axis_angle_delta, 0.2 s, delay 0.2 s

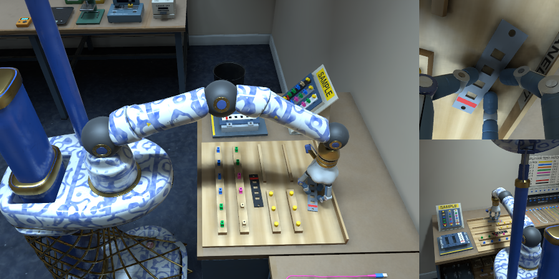R 688 -10 26, 0 -1 -100, 98 -20 0, 27, tips 0 -22 145, 17 12 144, -17 12 144. Base. Camera 349 -694 962, 0 70 -71, 100 -1 -1

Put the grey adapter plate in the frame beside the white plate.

position: 0.0 0.0 1.1; rotation: -0.03 -0.09 1.00 0.1; gripper: 1.1; thumb: 0.0 0.3 -0.1; index: -0.1 -0.2 -0.1; middle: 0.1 -0.3 -0.1
base: 0.0 0.0 0.0
